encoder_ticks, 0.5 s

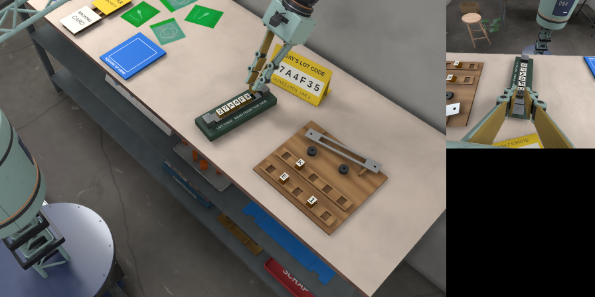R joints 20 65 67 -7 81 -10, 776 -315 935, -54 6 -84, 12 99 0, 21. Torso joints 235. Base. Camera 67 -990 1986, 37 44 -82, 74 -67 -3
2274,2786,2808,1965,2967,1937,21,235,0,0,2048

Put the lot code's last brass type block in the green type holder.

2276,2788,2812,1970,2959,1938,16,235,0,0,2048
